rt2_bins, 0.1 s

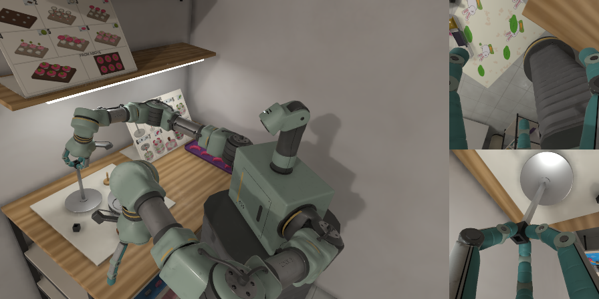R 570 -472 1035, 22 -34 -91, 57 81 -16, 15, tips 0 -18 146, 8 6 147, -15 10 150. L 450 49 1105, 0 0 -100, 0 -100 0, 142, tips 0 82 147, 71 -41 147, -71 -41 147. Base. Camera 522 495 1721, -43 -72 -55, -89 43 13

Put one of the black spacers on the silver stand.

0 128 128 126 128 128 128 254 128 128 128 128 128 128 128 128 128 128 128 128 128 128 128 0 128 128 128 128 128 128 128 128 128 128 128 128
